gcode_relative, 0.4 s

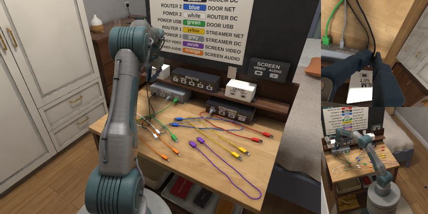R 685 237 134, 11 24 -96, 11 96 25, 10. Base. Camera -217 -268 645, 74 37 -56, 42 -91 -5

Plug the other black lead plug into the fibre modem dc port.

G91 G1 X24.3 Y34.0 Z-0.5 A-0.6 B-0.2 C-1.0 S6.5
